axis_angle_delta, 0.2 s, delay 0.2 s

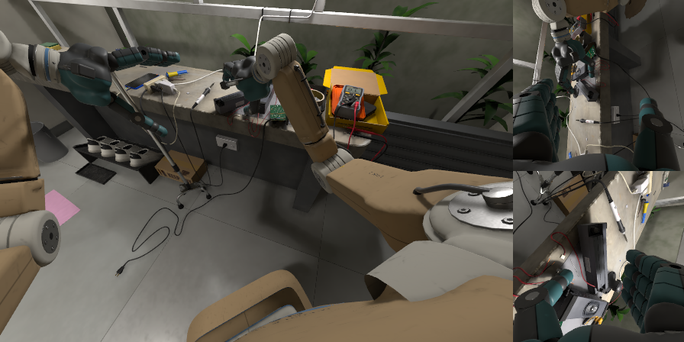R 757 -253 76, 76 5 -65, 65 4 76, 98, tips 0 -63 180, 43 61 183, 14 61 183, -14 61 183, -43 61 183. L 674 13 159, 10 -84 -54, -46 44 -77, 156, tips 0 96 181, 43 -93 184, 14 -93 184, -14 -93 184, -43 -93 184. Camera 160 -33 390, 57 -27 -78, -42 -91 0

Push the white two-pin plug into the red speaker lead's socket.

right position: -0.1 -0.6 0.0; rotation: -0.03 -0.02 -1.00 12.1; gripper: 10.0; thumb: 0.0 -0.2 0.0; index: 0.0 0.0 0.0; middle: 0.0 0.0 0.0; ring: 0.0 0.0 0.0; little: 0.0 0.0 0.0
left position: 0.0 0.0 0.0; thumb: 0.0 0.1 0.0; index: 0.0 -0.1 0.0; middle: 0.0 -0.1 0.0; ring: 0.0 -0.1 0.0; little: 0.0 -0.1 0.0
